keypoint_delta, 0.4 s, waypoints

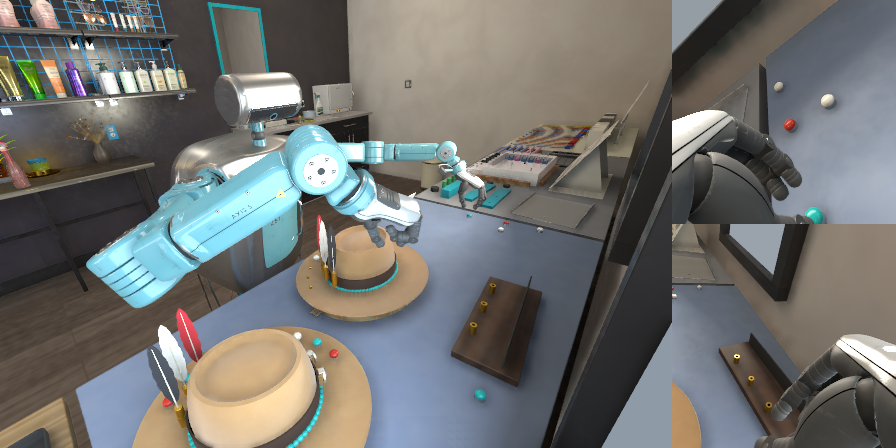R 79 257 453, 2 91 42, 100 0 -6, 9, tips 16 30 124, 16 64 125, 7 44 74. L 482 465 1066, 0 100 0, -90 0 43, 24, tips 15 -27 125, 24 -67 125, 7 -67 126. Base. Camera 1320, -3 44 90, 100 6 0

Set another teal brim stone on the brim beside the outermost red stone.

R500500500496500501505500500t500501500i500500500m500500500 L505500502501501500502501503t500500500i500500500m500500500 B500500500
